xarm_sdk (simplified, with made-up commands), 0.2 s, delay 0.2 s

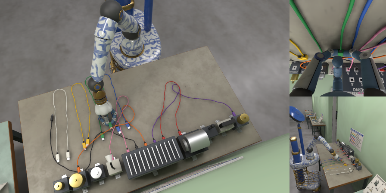R 519 -286 15, 55 -3 -83, 44 86 26, 15, tips 0 -6 146, 12 17 141, 18 -10 95. Base. Camera 861 -228 1086, -37 15 -92, 34 94 2
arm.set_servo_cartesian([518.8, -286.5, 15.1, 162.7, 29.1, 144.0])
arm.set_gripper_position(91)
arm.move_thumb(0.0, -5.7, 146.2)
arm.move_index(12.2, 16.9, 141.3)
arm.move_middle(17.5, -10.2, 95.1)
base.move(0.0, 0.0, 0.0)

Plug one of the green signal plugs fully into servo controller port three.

arm.set_servo_cartesian([521.0, -284.2, 9.8, 162.5, 28.8, 144.1])
arm.set_gripper_position(0)
arm.move_thumb(0.0, 4.0, 139.4)
arm.move_index(-2.4, -3.4, 128.5)
arm.move_middle(17.9, -9.8, 94.7)
base.move(0.1, 0.1, 0.0)
